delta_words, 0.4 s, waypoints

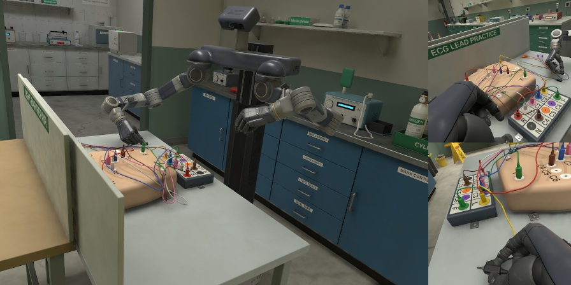R -284 541 1473, 68 70 22, 20 12 -97, 1, tips 15 35 124, 16 58 125, 6 45 63, -10 41 57, -22 41 52. L 136 331 1119, -26 85 46, 96 21 17, 11, tips 15 -28 125, 15 -65 126, 7 -43 74, -10 -41 66, -21 -39 60. Base. Camera 590, 3 33 94, 100 -10 0

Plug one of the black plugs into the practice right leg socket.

R up 3 tipaway 0 close 1t502512496i502489496m500500499r500502499l500501499 L right 0 tipaway 0 open 1t500499500i500500500m500500500r500500500l499500500 B500500500
